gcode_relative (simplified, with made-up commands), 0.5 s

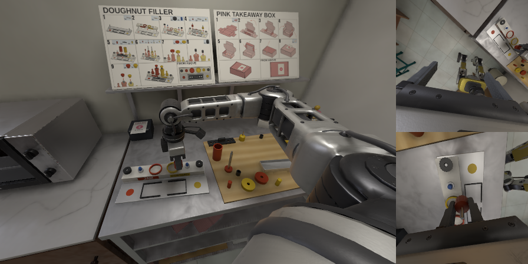R 415 -195 106, -1 0 -100, -92 40 1, 29. L 330 200 468, 0 0 -100, 0 -100 0, 110. Base. Head -38 36. Camera 110 -53 487, 64 -49 -59, -61 -79 0

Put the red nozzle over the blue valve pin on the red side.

T1 G91 G1 X75.0 Y85.8 Z1.1 A0.3 B-0.2 C16.2 S0.4
